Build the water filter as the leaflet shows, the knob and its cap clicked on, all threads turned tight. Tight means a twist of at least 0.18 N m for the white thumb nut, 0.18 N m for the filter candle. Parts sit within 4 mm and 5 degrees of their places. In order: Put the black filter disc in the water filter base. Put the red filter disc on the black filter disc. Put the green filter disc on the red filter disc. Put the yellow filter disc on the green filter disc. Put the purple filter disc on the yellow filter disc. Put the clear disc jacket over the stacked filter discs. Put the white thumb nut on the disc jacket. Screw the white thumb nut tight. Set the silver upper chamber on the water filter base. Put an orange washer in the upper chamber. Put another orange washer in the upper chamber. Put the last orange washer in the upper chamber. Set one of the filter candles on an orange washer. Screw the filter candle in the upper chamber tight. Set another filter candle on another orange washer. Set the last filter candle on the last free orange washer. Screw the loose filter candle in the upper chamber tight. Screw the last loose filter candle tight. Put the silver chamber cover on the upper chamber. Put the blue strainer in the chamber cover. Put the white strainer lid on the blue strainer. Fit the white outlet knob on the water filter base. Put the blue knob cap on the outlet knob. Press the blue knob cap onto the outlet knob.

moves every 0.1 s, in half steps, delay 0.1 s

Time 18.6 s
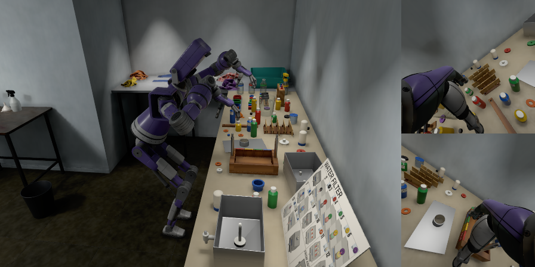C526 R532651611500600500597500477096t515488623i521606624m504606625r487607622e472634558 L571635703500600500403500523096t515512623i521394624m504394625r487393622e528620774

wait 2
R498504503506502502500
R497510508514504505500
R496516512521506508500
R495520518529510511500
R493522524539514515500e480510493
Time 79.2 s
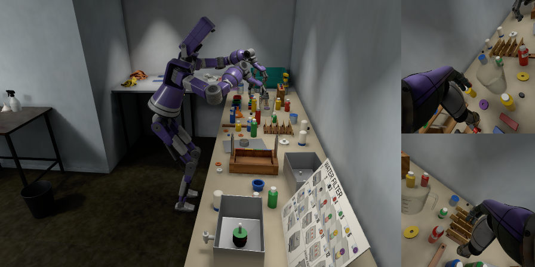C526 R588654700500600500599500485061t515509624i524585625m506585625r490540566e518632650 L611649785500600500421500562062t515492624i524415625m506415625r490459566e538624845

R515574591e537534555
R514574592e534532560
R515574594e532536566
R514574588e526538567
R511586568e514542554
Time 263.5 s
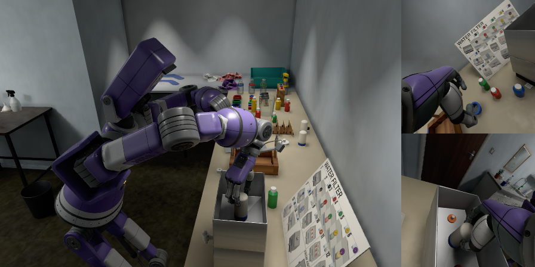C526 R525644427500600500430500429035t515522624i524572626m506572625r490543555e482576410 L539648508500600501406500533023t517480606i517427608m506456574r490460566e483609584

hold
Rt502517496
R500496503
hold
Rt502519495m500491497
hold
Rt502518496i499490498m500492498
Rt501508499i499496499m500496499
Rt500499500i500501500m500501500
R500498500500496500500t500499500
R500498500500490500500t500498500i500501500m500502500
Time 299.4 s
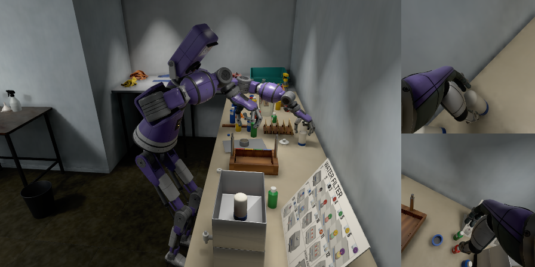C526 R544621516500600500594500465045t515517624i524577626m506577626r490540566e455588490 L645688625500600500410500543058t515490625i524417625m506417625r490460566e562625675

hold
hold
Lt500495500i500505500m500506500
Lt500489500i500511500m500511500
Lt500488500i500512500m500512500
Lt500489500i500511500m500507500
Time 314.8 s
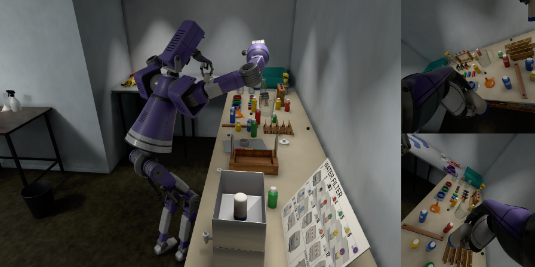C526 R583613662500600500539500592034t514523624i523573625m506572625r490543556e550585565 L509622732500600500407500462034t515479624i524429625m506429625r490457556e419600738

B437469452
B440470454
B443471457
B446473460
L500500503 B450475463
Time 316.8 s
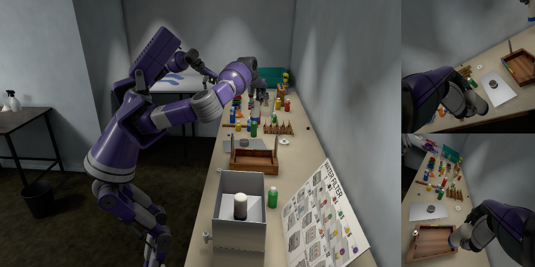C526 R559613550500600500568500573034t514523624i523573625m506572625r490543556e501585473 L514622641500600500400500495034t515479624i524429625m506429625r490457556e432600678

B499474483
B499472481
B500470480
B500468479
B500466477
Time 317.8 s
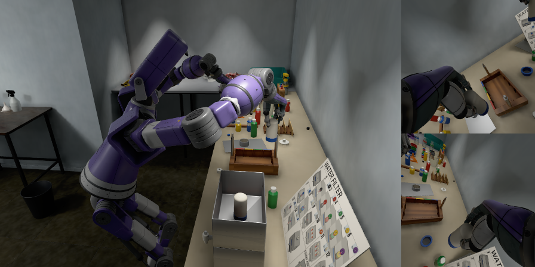C526 R565613492500600500579500562034t514523624i523572625m506572625r490543556e495585424 L534621589500600500401500511034t515479624i524429625m506429625r490457556e461600638

B500461473
B500460473
B499460474
B499460474
B500461474
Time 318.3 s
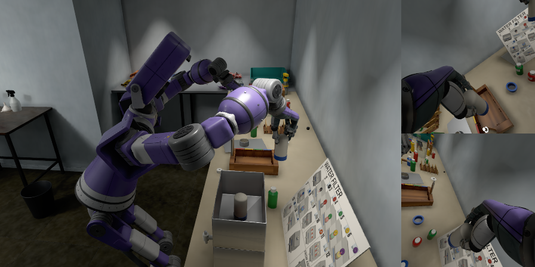C526 R564613457500600500584500554034t514523624i523573625m506572625r490543556e487585395 L543622556500600500402500521034t515479624i524429625m506429625r490457556e475600612

Rt501525493i499488498 B500461474
B500463475
B500464476
B499465477
B499467478
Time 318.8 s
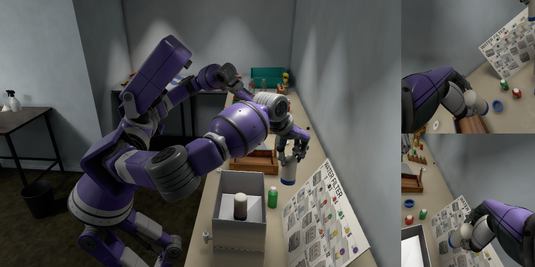C526 R559613422500600500589500545034t513523624i524572625m506573625r490543556e477585369 L548621523500600500405500530034t515479624i524429625m506429625r490457556e485600586

B500469479
B500470480
B500471481
B500474483
B500477484
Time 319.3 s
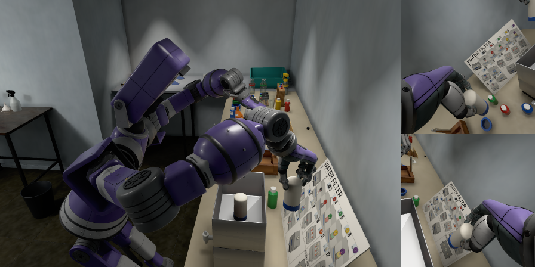C526 R553613395500600500592500538034t513523624i524572625m506573625r490543556e468585350 L550621497500600500407500537034t515479624i524429625m506429625r490457556e492600565

B500480486
B500482488
B500484490
B500487492
Rt503525493 B500490494
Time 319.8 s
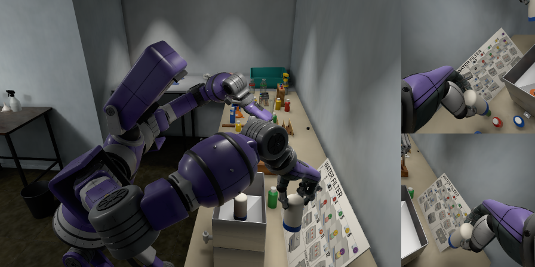C526 R549613379500600500594500534034t513523624i524572625m506573625r490543556e462585338 L550621481500600500409500542034t515479624i524429625m506429625r490457556e495600553

B500494495
B500497497
hold
hold
hold
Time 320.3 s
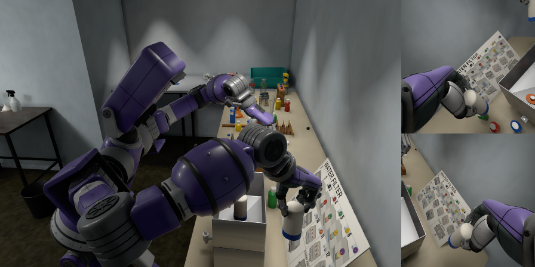C526 R548613376500600500594500533034t513523624i524572625m506572625r490543556e461585336 L550621477500600500410500543034t515479624i524429625m506429625r490457556e496600550

hold
Rt504525493
hold
hold
L492474490
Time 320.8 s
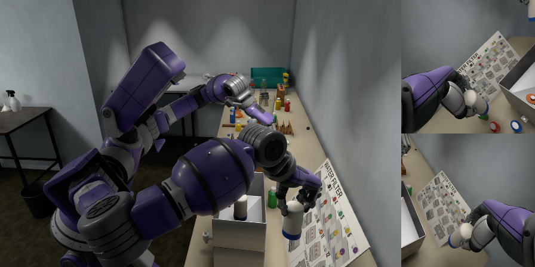C526 R548613376500600500594500533034t515523624i524572625m506572625r490543556e461585336 L550621477500600500410500543034t515479624i524429625m506429625r490457556e496600550

L481452475
L461456444t502475493m501511496
L443476414
L433486400e536464442
L432492399e534460434
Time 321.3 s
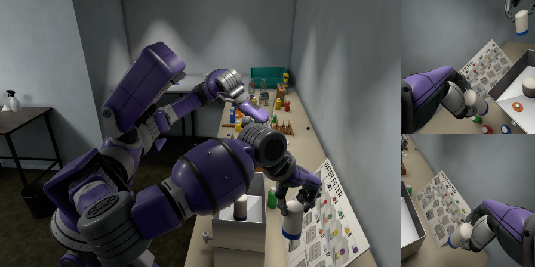C526 R548613376500600500594500533034t515523624i524572625m506572625r490543556e461585336 L539613460500600500410500543034t515479624i524429625m507429625r490457556e503593540

L439522413
L450560431
L473588459
L490600486
L500584500
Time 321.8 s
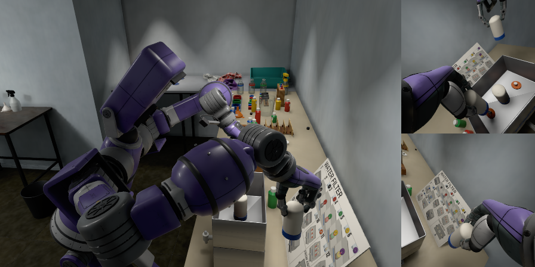C526 R548613376500600500594500533034t515523624i524572625m506572625r490543556e461585336 L528629445500600501410500543034t515479624i524429625m507429625r490457556e510596530

L499562502e501528508
L499532502
L500510500
hold
hold
hold
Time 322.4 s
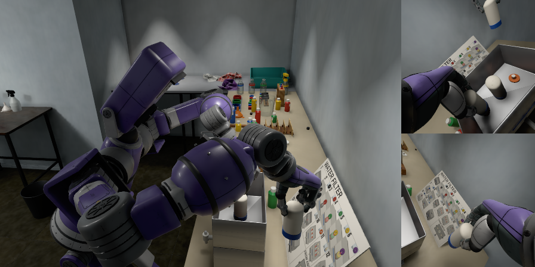C526 R548613376500600500594500533034t515523624i524572625m506572625r490543556e461585336 L528638445500600500410500543034t515479624i524430625m507429625r490457556e510600531

hold
L499502502
L500506503
L502508501
L502510501
L500510500
L500508500t503474493
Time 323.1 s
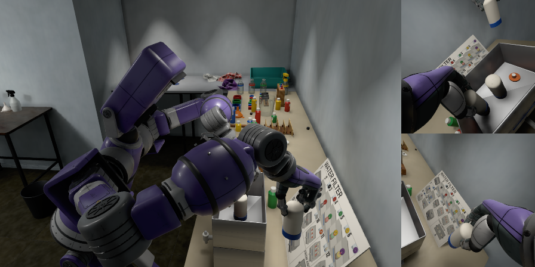C526 R548613376500600500594500533034t515523624i524572625m506572625r490543556e461585336 L529640446500600500410500543034t515479624i524430625m507429625r490457556e510601532

L500506500
L499506502
L499506502
L500506500t503475493
L500506500
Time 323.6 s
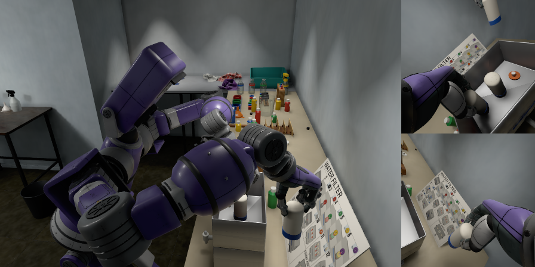C526 R548613376500600500594500533034t515523624i524572625m506572625r490543556e461585336 L529642446500600500410500543034t515479624i524429625m507429625r490457556e510602532

L500508500
L500508500
hold
hold
hold
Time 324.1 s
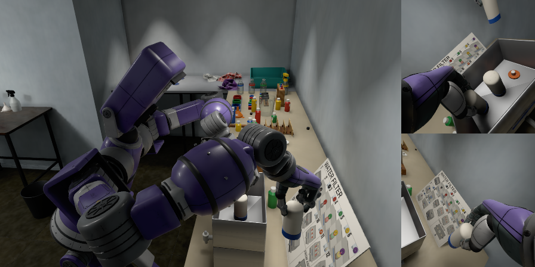C526 R547613376500600500594500533034t515523624i524572625m506572625r490543556e461585336 L529643446500600500410500543034t516479624i524430625m507430625r490457556e510603532

L498502499500546500500
L498502499500590500500t503477494i498512497m499509497
L499502502500606500500e473522545
L499502502500604500500t502478494
L499502502499602502500t501477494
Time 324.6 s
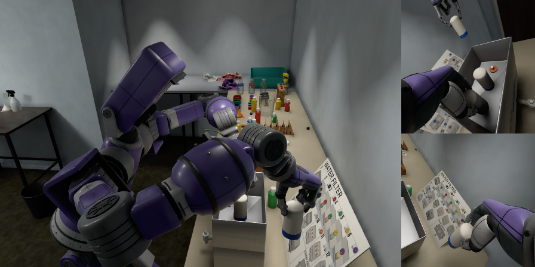C526 R548613376500600500594500533034t515523624i524572625m506572625r490543556e461585336 L528643445500600501458499591034t517479624i524429625m506430625r490457556e505607540

L500502500499604502500
L499502502500606500500t500475493i498514497m500511497
L499502502500612500500e535518439
L497502500502614501500
L498502499500614500500
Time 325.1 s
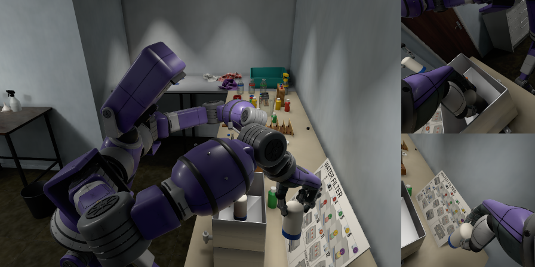C526 R547613376500600500594500533034t515523624i524572625m506572625r490543556e461585336 L528644445500600500554500584034t516479624i523429625m506429625r490457556e513613527

L499502502500614500500e534500402
L499502502501614498500t501477494m500510497e527484402
L497502500503616500500e518454408
L497502500503616500500t501478495i499513497e509424414
L499502502501614498500i499512497m500509497e498408423
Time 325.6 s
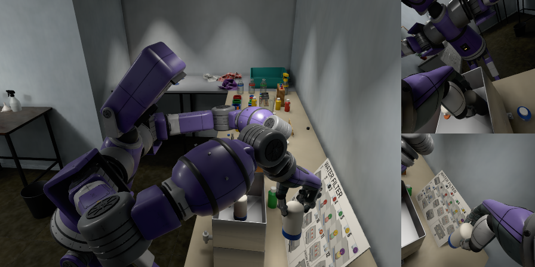C526 R548613376500600500594500533034t515523624i524572625m506572625r490543556e461585336 L528644445499600500600501493034t515479624i523430625m506430625r490457556e519605503

L499502502501614498500t501478495i499511497e487406432
Re500500500 L500502503501594498500e483424447
L502502501500548500500
L502500501500514500500
Lt502477494
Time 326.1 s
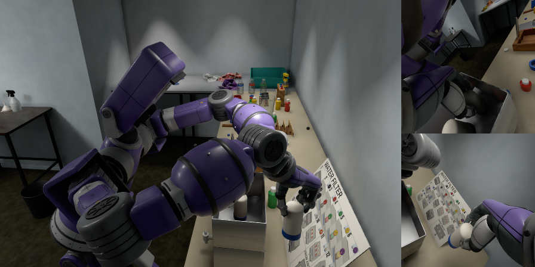C526 R547613376500600500594500533034t515523624i524572625m506572625r490543556e461585336 L528644446499600500576500435035t515480624i524430625m506430625r490457556e517590492

hold
L500502500t501487498i499506499m500505499
Lt500499500i500501500m500501500e496488499
L499502502500496500500t500501500i500499500m500499500
L500502500500492500500t500502500i500498500m500499500e496486499
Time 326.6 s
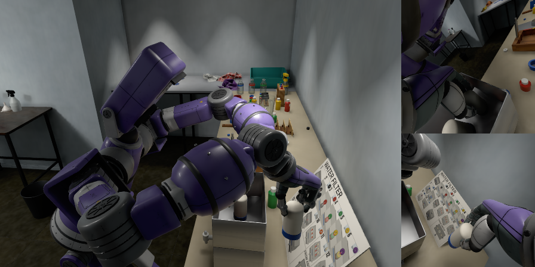C526 R547613376500600500594500533034t515523624i524572625m506572625r490543556e461585336 L528644446500600500577500436037t514481625i524429625m506429625r490457556e516589492

L502500501500470500500t500501500i500498500m500498500e497488508
L501494498500430500500t501502500i500497500m500497500
L503490500500398500500t501503500i500496500m500495500r500501503
L502486501498388499500t501502500r500502506
L500488503498386499500t500501500r500503507e488496594
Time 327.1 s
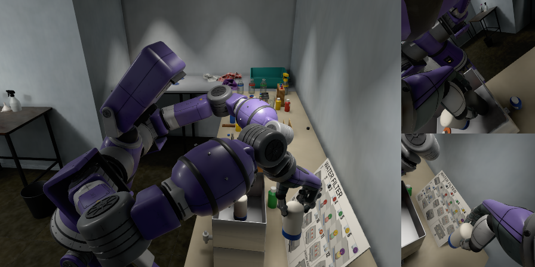C526 R548613376500600500594500533034t515523624i524572625m506572625r490543556e460585336 L528642446500600500600500498045t515484625i524424625m506424625r490458558e516588503

L499494502500388500500t500499500i500499500r500502506e485508599
L500498500500388500500r500501505
L500500500497384500500r500500503
L499498502497386500500e453474592
Rt502525492 L499498502498388499500
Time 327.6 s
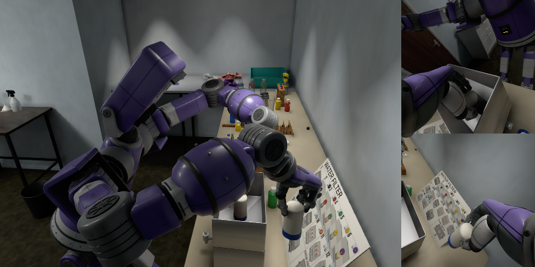C526 R548613376500600500594500533034t515523624i524572625m506572625r490543556e461585336 L528642446500600501551499586045t515484625i524423625m506423625r490460566e508587528

L498498499498392499500e444446556
L497498498498398499500
L498498499498406499500e442406499
L498498499498422499500
L497500500500438500500e460426467
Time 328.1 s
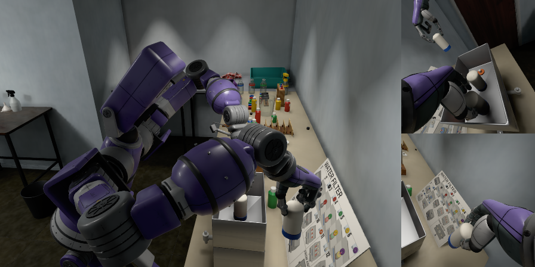C526 R547612376500600500594500533034t515523624i524572625m506572625r490543556e460585336 L528641446500600500466500594045t515483625i524423625m506423625r490460566e493566532

L499500502500442500500e479464481
L500500500500444500500e495488489
L500498500500436500500e507500490
L498500499500428500500e522514486
L501500498498420499500e535524478
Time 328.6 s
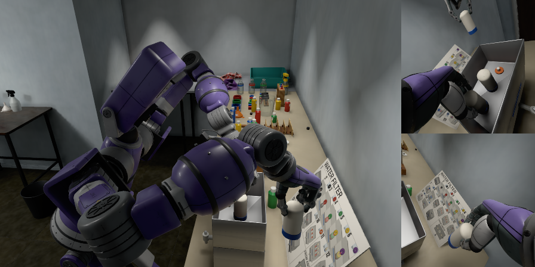C526 R547613376500600500594500533034t515523624i524572625m506572625r490543556e461585336 L527641446500600501420499560045t515483625i524423625m506423625r490460566e493563528

L502504497498408499500e553534456
L502508497500394500500e566544429
L501512498500388500500e555526404
L498514499500390500500e533502394
L498508499501430498500
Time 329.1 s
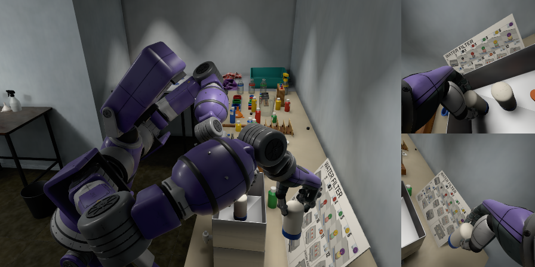C526 R548613376500600500594500533034t515523624i524572625m506572625r490543556e460585336 L528643445500600499405500470045t515483625i524423625m506423625r490460566e506569509

L498504499503472500500
hold
hold
hold
L500500500
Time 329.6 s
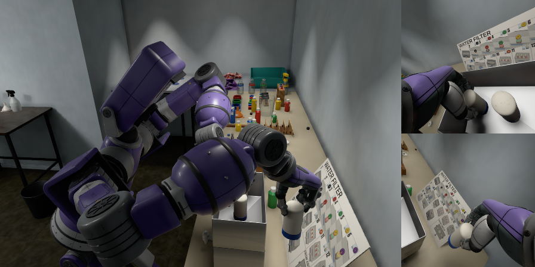C526 R548613376500600500594500533034t515523624i524572625m506572625r490543556e460585336 L528644445500600501409501458045t515483625i524423625m506423625r490460566e506569505

L499500502499502502500t500495500i500505500m500505500
L499500502499504502500
L500500500500508500500t500495500i500505500m500505500
L500500500500514500500t500499500i499500500m500505500
L500500500500538500500t500490498i499505499m500504498r500500499
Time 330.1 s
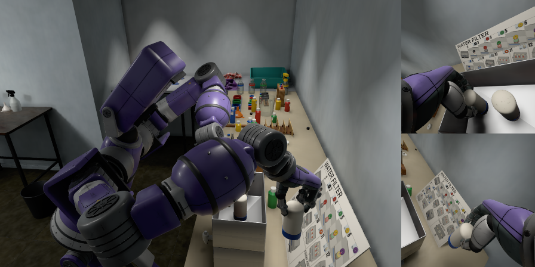C526 R548613376500600500594500533034t515523624i524572625m506572625r490543556e460585336 L528644446500600500407500464038t515480625i524427626m506427626r490460566e506569507

L500502500500576500500t501479495i499510498m500509497r500500497e491516576
L500502500499602502500t502477494i499511497m500509496
L499500502499612502500i499510498r500500497e479542614
L500500500500610500500t502477494i499512498m500511497r500500497
L500500500498600499500t502474492i499513497m500512496
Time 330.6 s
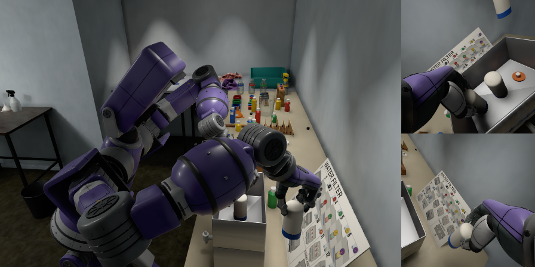C526 R548612376500600500594500533034t515523624i524572625m506572625r490543556e460585336 L528644446500600501413499549035t516478624i524428625m506428625r490460562e502578531

L500500500497592500500t502473492i499514497m500513496r500500497e483538556
L500500500500588500500r500499497
L501500498500582500500e509550519
L501500498500584500500e525582510
L502500501500590500500m500512496r500499498
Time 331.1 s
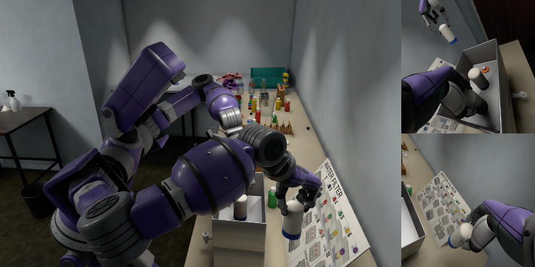C526 R547612376500600500594500533034t515523624i524572625m506572625r490543556e460585336 L528644445500600501475499597034t515478624i524429625m506428625r490459558e502592540

L502500501500596500500t502475492i498512497m500511496
L500500500500604500500
L500500500500612500500t501476493r500499499
L500500500500616500500
L498500499500616500500t501475493i498514497m500513496e540510404
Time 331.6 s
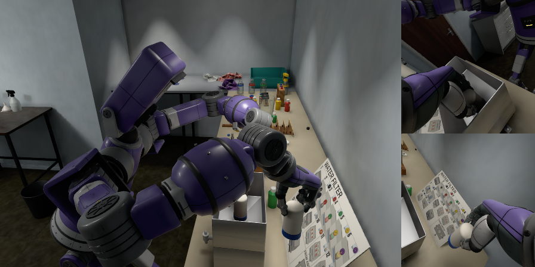C526 R548613376500600500594500533034t515523624i524572625m506572625r490543556e461585336 L528644446500600500566500575035t516477624i524428625m506428625r490457556e513604526

L498500499501616498500
L498500499501616498500e526494393
L498500499501616498500e515474398
L498500499501616498500e502442406
L498500499501618498500t501475493i498512497m500511496e491420415
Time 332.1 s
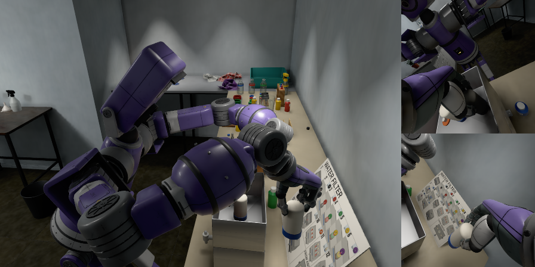C526 R548613376500600500594500533034t515523624i524572625m506572625r490543556e461585336 L528644445499600499598500479035t515478624i524428625m506428625r490457556e518599500

L500500500502614497500e483422427
L500498500502582497500e484448457
L500498500503536500500
L500498503
L500498503501500498500
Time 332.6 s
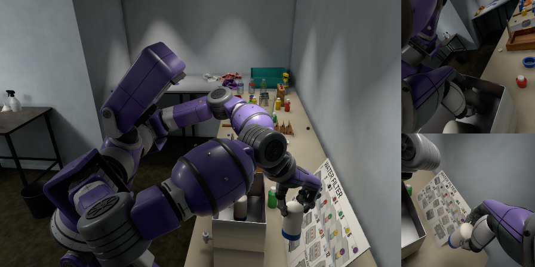C526 R548613376500600500594500533034t515523624i524572625m506572625r490543556e461585336 L528644445499600500570501429035t515478624i524428625m506428625r490457556e516588490

hold
Lt502477494i499511498m499511497
Lt501490498i499505499m500505499
Lt500501500i500499500m501500500
L499500502500496500500m501499500
L500500500500488500500t500501500i500498500m500498500
L502496501500458500500t500501500i500498500m500497500
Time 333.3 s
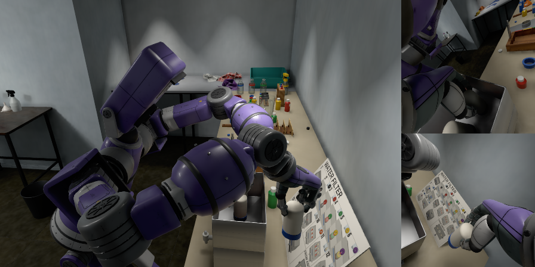C526 R547613376500600500594500533034t515523624i524572625m506572625r490543556e461585336 L528644445499600500572500430039t514481624i524427625m507427625r490457556e516588491

L502490501501418498500t500503500i500496500m500496500e500498534
L499488502500392500500i500497500m500497500e498492555
L499488502500388500500t501503500m500499500r500501502e493490573
L499496502500388500500t501501500r500501505e491502589
L500502500498386499500r500502507e489522607
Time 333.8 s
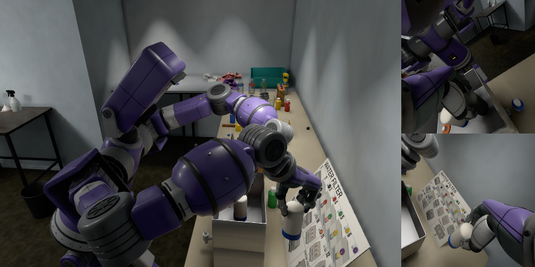C526 R548613376500600500594500533034t515523624i524572625m506572625r490543556e461585336 L528642446500600501600500505045t515484624i524423625m507423625r490458557e515587506

L500510500498384499500r500502506
L499514502499388502500r500501505
L499508502497422500500
L498504499497464500500r500500502
hold
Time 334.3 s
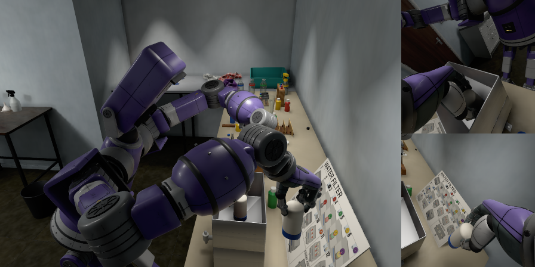C526 R547613376500600500594500533034t515523624i524572625m506572625r490543556e461585336 L528644446500600500559500581045t515484624i524423625m507423625r490460565e509590527

Lr500500501
hold
hold
L499500502
L500500503
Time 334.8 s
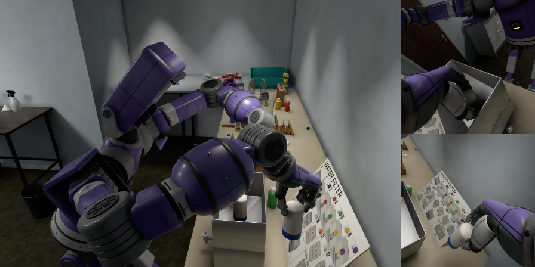C526 R547613376500600500594500533034t515523624i524572625m506572625r490543556e461585336 L528644446500600500558500581045t515484624i524423625m507423625r490460566e509590527

L500502503
hold
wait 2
L500498500500502500500t500496500i500504500m500504500
L500498500500504500500t500495500i500505500m500505500
L500500500500512500500t500495500i500505500m500505500
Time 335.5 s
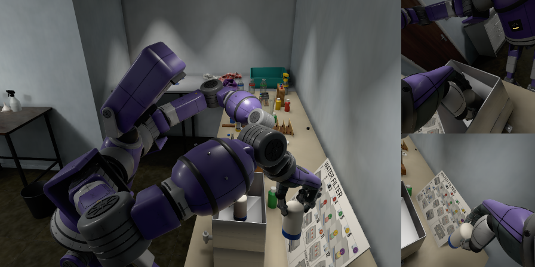C526 R548613376500600500594500533034t515523624i524572625m506572625r490543556e461585336 L528644446500600500559500581042t515482624i524425625m507424626r490460566e510590527

L500500500500526500500t500495500i500502500m500500499e509502480
L502502501501556498500t500496500i499500500
L502502501501586498500t501491498i499506499m500506498r500500499e529508423
L500500500500602500500t501482496i499512498m500513497r500500497
L498500499500606500500t502474492i499517496m499517495e524510410
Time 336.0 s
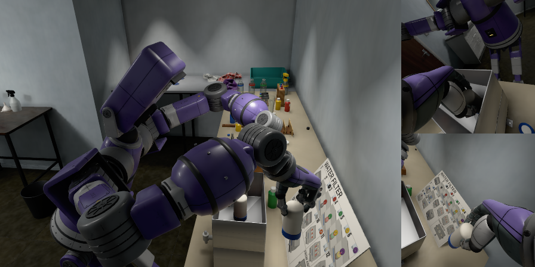C526 R548613376500600500594500533034t515523624i524572625m506572625r490543556e461585336 L528644446500600500590500543036t515477624i523426626m506425625r490460566e515592513

L500500500500604500500i499515496r500500497
L500500500503604500500t502472491i498515496m499516495r500500497e507498420
Rt501524493i498487497m500487496 L498500499503604500500e498482430
L497500500500600500500r500500497e495476445
L497500500500560500500
